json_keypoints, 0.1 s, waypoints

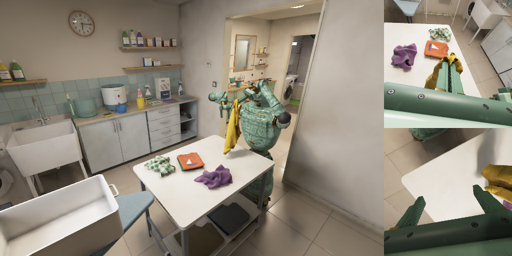R 419 -162 1059, 5 19 -98, 18 96 19, 97. L 529 77 1281, 74 -38 -55, -41 -91 8, 3. Base. Camera 1607 932 1637, -54 -74 -40, -80 60 -2
{"right": {"points": [412.1, -184.1, 1177.1, 408.3, -218.0, 1048.0, 429.0, -105.1, 1070.8]}, "left": {"points": [439.4, 122.4, 1346.7, 523.9, 66.5, 1281.5, 533.2, 87.2, 1279.7]}, "base": [0.0, 0.0, 0.000]}

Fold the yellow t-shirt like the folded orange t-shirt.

{"right": {"points": [410.5, -192.9, 1165.4, 403.4, -207.6, 1033.8, 444.2, -108.3, 1069.0]}, "left": {"points": [439.1, 114.8, 1357.9, 526.6, 62.7, 1293.5, 534.6, 83.0, 1291.7]}, "base": [0.1, 0.4, 0.000]}
